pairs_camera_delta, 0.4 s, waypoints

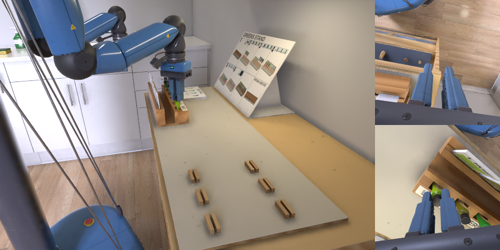R -36 -99 875, 3 90 43, -87 -19 46, 15. L -291 -262 1159, 4 91 42, -22 -40 89, 19. Base. Camera 387, -3 -90 -43

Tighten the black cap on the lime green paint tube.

R: position x=+0 y=+0 z=+0 rotation rx=+1.6 ry=+49.7 rz=+23.7 grip=-15 | L: position x=+0 y=+0 z=+0 | base forward=+0 left=+0 turn_left=+0.0
